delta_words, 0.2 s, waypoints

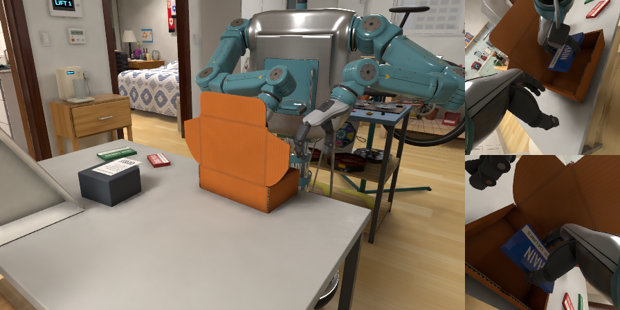R 45 304 860, -19 97 15, -63 0 -78, 70, tips 15 5 125, 21 90 126, 4 90 125. L 213 273 791, 0 100 -1, 93 0 38, 64, tips 15 -7 125, 21 -87 126, 4 -86 125. Base. Camera 415, 0 34 94, 100 -1 0

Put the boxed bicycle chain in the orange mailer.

R right 6 down 3 near 7 tipaway 0 close 15t501518499i499486500m500494500 L right 0 tipaway 0 open 1t500500500i500500500m500500500 B500500500
